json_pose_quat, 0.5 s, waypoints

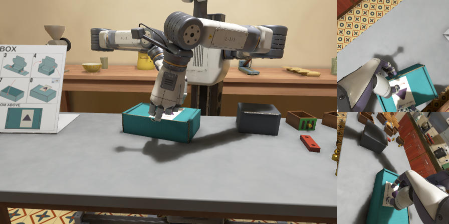R 512 105 90, 12 -5 -99, 22 97 -2, 17, tips 15 25 125, 15 69 125, 6 44 72, -10 41 65, -21 39 58. L 629 124 108, -60 -44 -66, -70 -11 71, 29, tips 15 -25 124, 24 -68 125, 6 -68 125, -10 -40 66, -22 -39 60. Base. Camera 1151 444 287, -83 -46 -31, -49 87 1
{"right": {"position": [0.512, 0.105, 0.090], "rotation": [0.064, 0.111, 0.992, -0.017], "gripper": 0.017, "thumb": [0.015, 0.025, 0.125], "index": [0.015, 0.069, 0.125], "middle": [0.006, 0.044, 0.072], "ring": [-0.010, 0.041, 0.065], "little": [-0.021, 0.039, 0.058]}, "left": {"position": [0.629, 0.124, 0.108], "rotation": [0.392, 0.734, -0.541, -0.123], "gripper": 0.029, "thumb": [0.015, -0.025, 0.124], "index": [0.024, -0.068, 0.125], "middle": [0.006, -0.068, 0.125], "ring": [-0.010, -0.040, 0.066], "little": [-0.022, -0.039, 0.060]}, "base": [0.000, 0.000, 0.000]}

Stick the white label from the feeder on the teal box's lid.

{"right": {"position": [0.535, 0.108, 0.079], "rotation": [0.067, 0.114, 0.991, -0.017], "gripper": 0.019, "thumb": [0.015, 0.024, 0.125], "index": [0.015, 0.071, 0.125], "middle": [0.006, 0.044, 0.074], "ring": [-0.010, 0.040, 0.066], "little": [-0.021, 0.039, 0.059]}, "left": {"position": [0.650, 0.153, 0.126], "rotation": [0.393, 0.733, -0.541, -0.122], "thumb": [0.015, -0.024, 0.124], "middle": [0.007, -0.068, 0.125]}}
